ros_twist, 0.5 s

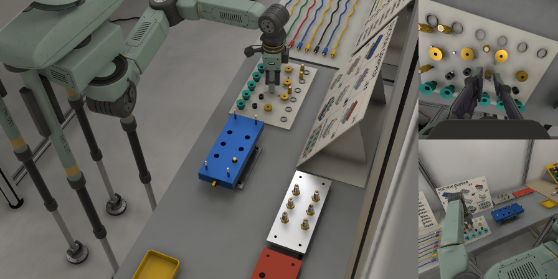R 540 376 887, -1 0 -100, 37 -93 0, 22. Base. Camera 1073 -720 2029, -39 53 -75, 85 52 -8

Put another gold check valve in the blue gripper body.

twist: {linear: {x: 0.000, y: 0.000, z: -0.009}, angular: {x: 0.00, y: -0.02, z: 0.00}}
gripper: {position: 0.000}
cmd_vel: {linear: {x: 0.000, y: 0.000}, angular: {z: 0.000}}
